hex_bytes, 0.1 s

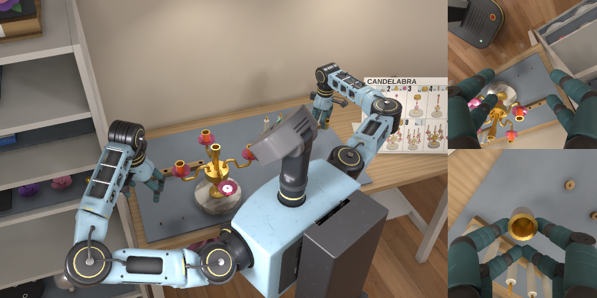R 350 1149 1395, 0 100 1, -49 1 -87, 23, tips 19 -19 130, 19 20 131, -19 5 126, -19 -6 126. L -241 925 839, 3 99 10, -97 0 24, 65, tips 18 40 131, 19 -41 131, -19 -40 131, -19 40 131. Base. Camera 1285, -2 68 73, 100 3 0

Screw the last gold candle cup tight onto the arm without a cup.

7949077137FC80368AED980081A7ED8007E57E08007DF7E080081C7E680080080080080080069E800800800800800800800800800800800800800800800
